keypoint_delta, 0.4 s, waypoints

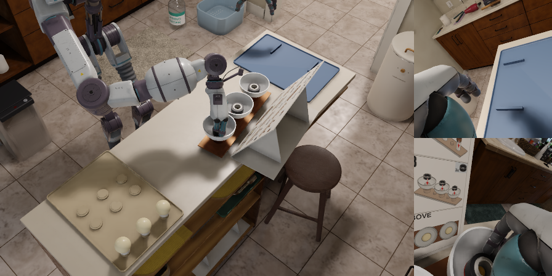R 49 1177 1005, 0 100 0, 2 0 -100, 36, tips 21 19 153, 21 97 154, 9 55 79. L 224 1072 1639, 0 100 0, -99 0 14, 119, tips 22 22 148, 30 -138 149, 6 -138 150. Camera 1267, 0 78 63, 100 0 0

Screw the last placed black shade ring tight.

R499502500480499469519500532t502517498i502484498m500499507 L500500500t500500500
